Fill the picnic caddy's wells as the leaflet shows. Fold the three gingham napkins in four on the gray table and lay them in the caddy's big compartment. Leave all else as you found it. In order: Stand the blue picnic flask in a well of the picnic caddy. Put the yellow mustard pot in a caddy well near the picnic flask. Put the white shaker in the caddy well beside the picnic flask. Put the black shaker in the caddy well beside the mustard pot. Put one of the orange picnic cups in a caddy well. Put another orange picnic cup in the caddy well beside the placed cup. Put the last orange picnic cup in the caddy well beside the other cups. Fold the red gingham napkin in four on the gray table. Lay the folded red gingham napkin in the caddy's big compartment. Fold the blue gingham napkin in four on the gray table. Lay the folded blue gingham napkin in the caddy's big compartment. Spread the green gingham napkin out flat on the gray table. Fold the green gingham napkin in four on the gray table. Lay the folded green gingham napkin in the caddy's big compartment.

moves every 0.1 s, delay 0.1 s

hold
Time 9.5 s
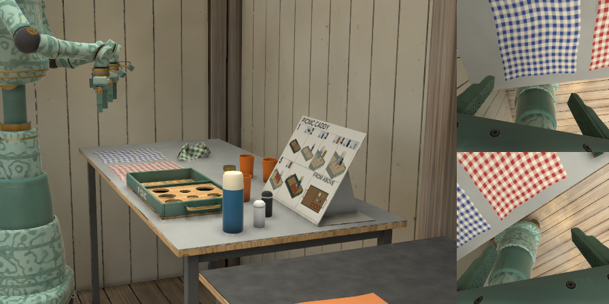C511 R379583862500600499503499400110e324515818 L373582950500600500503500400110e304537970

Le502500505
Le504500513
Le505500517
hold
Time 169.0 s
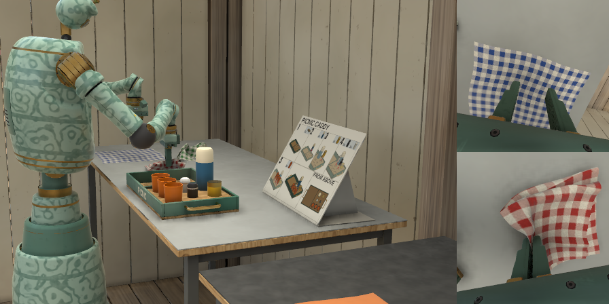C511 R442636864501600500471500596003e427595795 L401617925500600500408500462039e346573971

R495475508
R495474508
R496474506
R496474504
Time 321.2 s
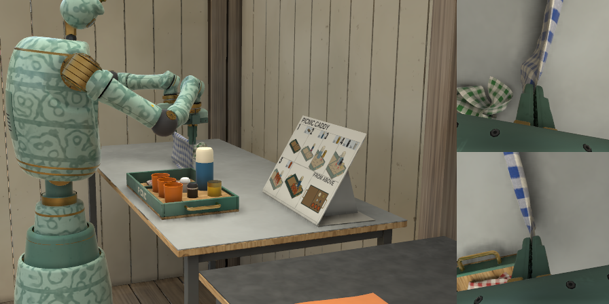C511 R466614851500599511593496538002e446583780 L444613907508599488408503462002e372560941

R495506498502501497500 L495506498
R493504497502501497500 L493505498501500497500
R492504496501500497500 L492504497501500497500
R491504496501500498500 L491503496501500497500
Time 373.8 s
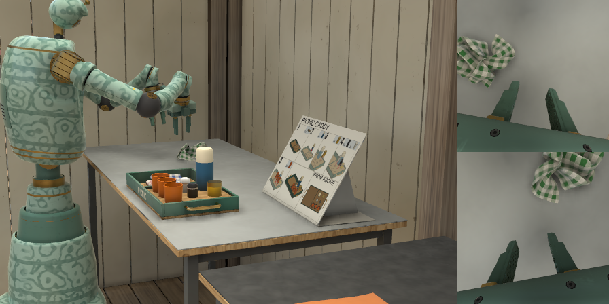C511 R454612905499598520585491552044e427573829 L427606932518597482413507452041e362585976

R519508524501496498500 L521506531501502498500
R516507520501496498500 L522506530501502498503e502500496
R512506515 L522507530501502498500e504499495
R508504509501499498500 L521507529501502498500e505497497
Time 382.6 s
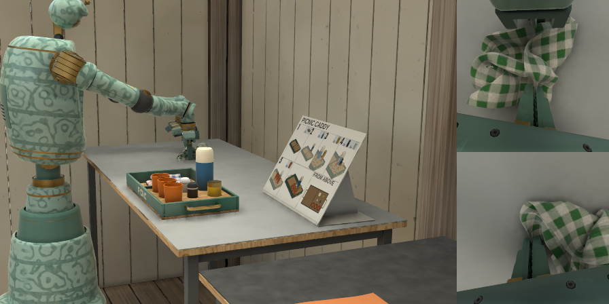C511 R460644926507600501485500599002e415574868 L457640955521591463403524504002e376575963

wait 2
R500496498500503500500 L499494501501499499500
R500489496501506501500 L497488502501497499500
R500479494502510502500 L494480504500495500500
R501471493502513503500 L492474504500493500500
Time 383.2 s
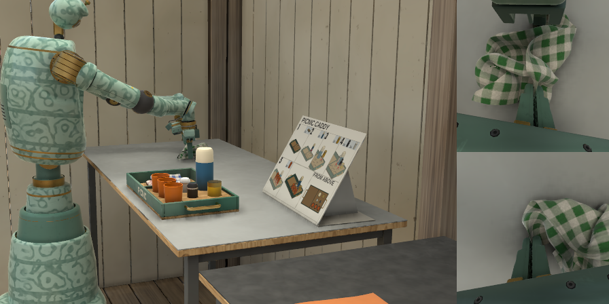C511 R460641925506600502491499600002e416574866 L457636955523591465403525501002e373578965

R501469492503515503500 L492471503501492499500
R501469491503516503500 L493471502501492499500
R501471489504516503500 L494472501500493499500
R502472488504515504500 L495474499501494500500
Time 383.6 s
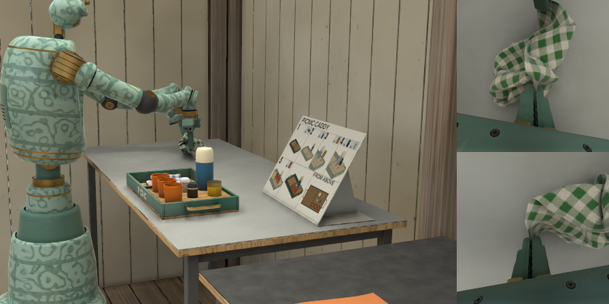C511 R461628922503600505514494599002e421573858 L454624957528591470404527490002e367584971

R502472487505516504500 L495474497501494500500
R503471486506517503500 L495473497501494499500
R504472484506517502500 L495474497501494499500
R504472484506517502500 L495474497502494500500
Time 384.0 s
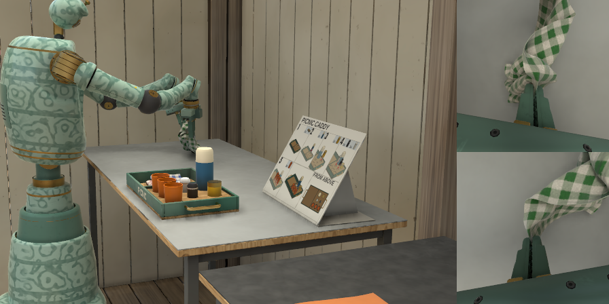C511 R462616916501599513537488592002e425572849 L452613956532591474406528482002e365584974

R504472484507517502500 L495474497502494500500
R504472484507517502500 L495473497501495499500
R503472484506516502500 L495474497501495499500
R503473485506514501500 L495475496501495500500
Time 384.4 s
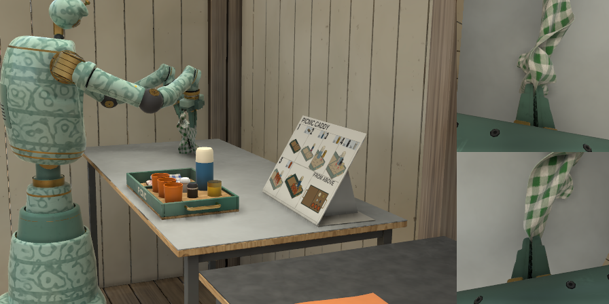C511 R464604909503597522560480578002e428570838 L450602955535591479408529475002e365582976

R503474486506514501500 L495475496501495500500
R502473487505514501500 L495474496502495500500
R501472487505514500500 L495473495502495500500e506489502
R501470486505514500500 L495472494501494499500e507488501
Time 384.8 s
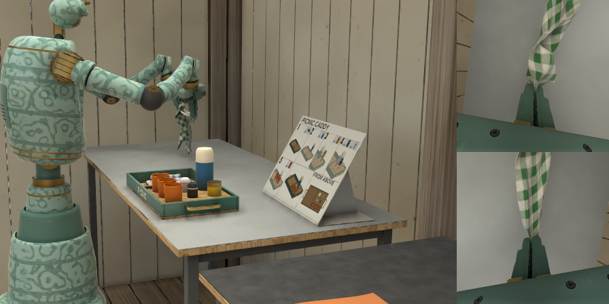C511 R465593904507595529574475562002e430566829 L448591953537592484410530468002e366578978

R501470485505514500500 L495472494501494499500
R502470485505513499500 L495472494502495500500
R502472486504512499500 L496474495501495500500
R500474488504511500500 L497475494501496500500
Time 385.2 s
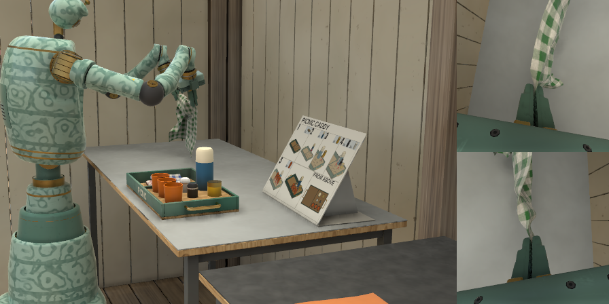C511 R466580898515593535585470543002e431561820 L446579950539591488413532462002e369572979

R500477490504510500500 L497478494501496500500
R500481492503509499500 L497482495501497500500
R500487494502506499500 L498488496500498499500
R500492496501503500500 L498492498
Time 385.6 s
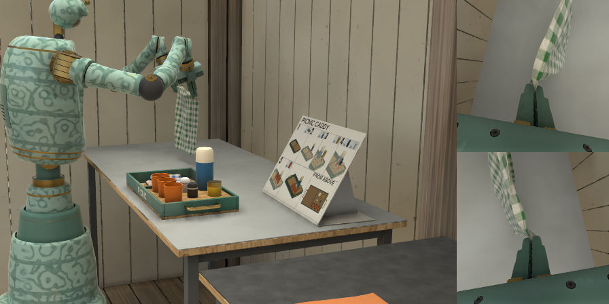C511 R467571894521591537590467529002e432556815 L445571948540591492416533458002e372564981

R500495499501502500500 L499496499500499500500
hold
R499500500
hold
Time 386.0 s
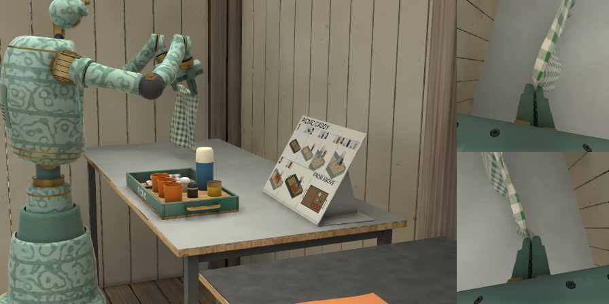C511 R467570893522590537591467527002e432555814 L445569948540591492416533457002e372562981

hold
hold
hold
hold
